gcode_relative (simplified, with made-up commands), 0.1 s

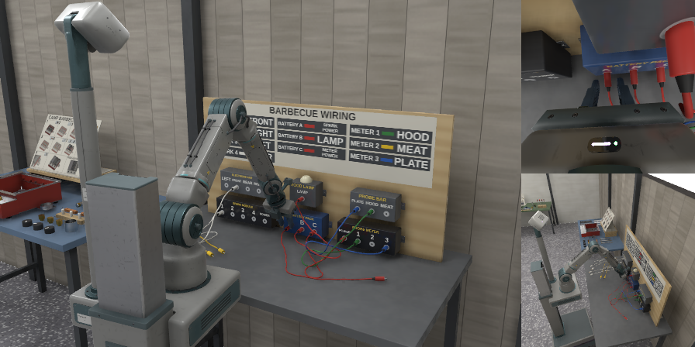R 693 -62 63, 52 -7 -85, -16 -99 -1, 32. Camera -1039 -737 773, 88 40 -27, 41 -91 -2

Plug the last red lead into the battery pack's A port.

G91 G1 X-21.8 Y-0.2 Z10.0 A0.1 B-0.1 C-2.3 S32.2
